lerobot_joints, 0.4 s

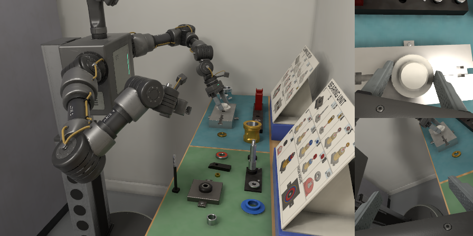R joints 33 64 -8 131 -66 37 -92, 371 -232 244, -3 91 -42, 95 -10 -28, 110. L joints 98 47 -111 118 -52 -24 -48, 557 253 72, 47 -19 -86, -38 -92 0, 67. Torso joints 738. Base. Camera 527 -1234 608, -13 92 -37, 99 12 -4
{"right_j1.pos": 33.2, "right_j2.pos": 63.9, "right_j3.pos": -7.8, "right_j4.pos": 130.8, "right_j5.pos": -66.2, "right_j6.pos": 37.4, "right_j7.pos": -91.6, "right_grip.pos": 100, "left_j1.pos": 97.7, "left_j2.pos": 47.3, "left_j3.pos": -110.9, "left_j4.pos": 117.8, "left_j5.pos": -52.2, "left_j6.pos": -23.8, "left_j7.pos": -48.5, "left_grip.pos": 61, "t1.pos": 737.7, "forward.pos": 0.0, "left.pos": 0.0, "turn_left.pos": 0.0}

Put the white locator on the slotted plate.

{"right_j1.pos": 33.3, "right_j2.pos": 63.9, "right_j3.pos": -7.9, "right_j4.pos": 130.7, "right_j5.pos": -66.2, "right_j6.pos": 37.4, "right_j7.pos": -91.6, "right_grip.pos": 100, "left_j1.pos": 96.9, "left_j2.pos": 47.3, "left_j3.pos": -111.0, "left_j4.pos": 117.3, "left_j5.pos": -51.5, "left_j6.pos": -24.2, "left_j7.pos": -49.2, "left_grip.pos": 52, "t1.pos": 737.7, "forward.pos": 0.0, "left.pos": 0.0, "turn_left.pos": 0.0}
